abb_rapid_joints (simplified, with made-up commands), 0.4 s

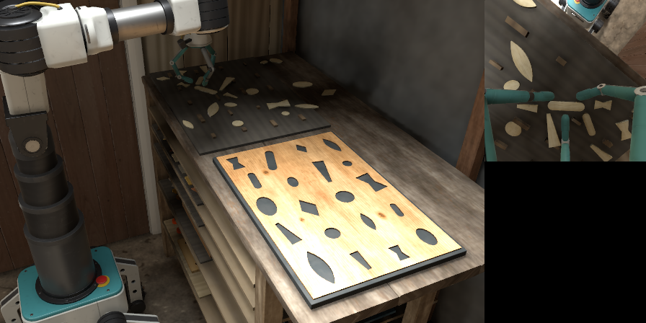R joints 95 -1 -101 89 92 -81 -5, 524 169 29, 0 -4 -100, -8 100 -4, 45, tips 0 -29 168, 25 14 168, -25 14 168. Torso joints 336. Base. Camera 32 -1200 716, 35 75 -56, 91 -42 0
MoveAbsJ [94.5,-0.7,-101.3,89.1,91.9,-81.1,-5.4], v10, fine, tool0;
g_MoveTo 44.7;
Set_thumb [0.0,-28.6,167.8];
Set_index [24.9,14.5,167.7];
Set_middle [-24.9,14.5,167.7];
Set_torso [335.6];
Set_base [0.0,0.0,0.0];

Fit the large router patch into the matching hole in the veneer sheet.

MoveAbsJ [93.1,-4.6,-102.5,80.5,92.7,-80.4,-8.6], v100, fine, tool0;
Set_thumb [0.0,-28.6,167.7];
Set_index [25.0,14.5,167.6];
Set_middle [-25.0,14.5,167.6];
Set_torso [334.6];
